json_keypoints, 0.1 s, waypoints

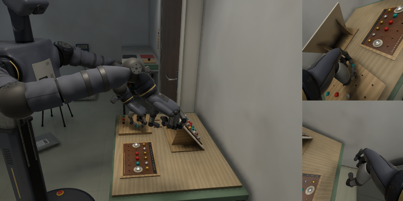R 701 -220 254, 0 0 -100, 100 0 0, 28, tips 16 17 107, 16 77 108, 6 43 74, -10 40 66, -21 39 59. L 509 131 47, 0 0 -100, -99 15 0, 2, tips 18 -34 106, 19 -58 108, 7 -44 63, -10 -42 57, -22 -42 51. Base. Camera 782 -857 625, -19 90 -39, 98 21 1
{"right": {"points": [701.4, -219.6, 374.2, 676.9, -220.0, 254.3, 725.0, -219.9, 254.1], "thumb": [15.9, 16.9, 106.8], "index": [16.0, 76.7, 107.8], "middle": [6.4, 43.3, 74.1], "ring": [-9.9, 39.9, 65.9], "little": [-21.1, 38.7, 59.2]}, "left": {"points": [509.3, 131.1, 166.8, 497.9, 132.7, 46.9, 519.9, 129.3, 46.8], "thumb": [17.8, -33.8, 106.0], "index": [18.8, -57.8, 108.1], "middle": [6.6, -44.3, 63.4], "ring": [-9.6, -41.6, 56.8], "little": [-21.7, -42.2, 51.3]}, "base": [0.0, 0.0, 0.000]}

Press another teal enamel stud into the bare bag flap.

{"right": {"points": [701.2, -220.2, 372.9, 676.5, -220.5, 253.0, 724.9, -220.4, 252.8], "thumb": [15.9, 16.6, 106.0], "index": [16.0, 77.0, 107.8], "middle": [6.4, 43.3, 74.2], "ring": [-9.9, 39.9, 66.1], "little": [-20.7, 39.0, 58.3]}, "left": {"points": [532.8, 15.7, 167.4, 522.6, 17.7, 47.5, 542.3, 14.5, 47.4], "thumb": [18.3, -41.1, 102.2], "index": [19.6, -48.8, 103.2], "middle": [6.6, -44.5, 63.4], "ring": [-10.2, -42.2, 56.3], "little": [-20.7, -41.0, 52.4]}}
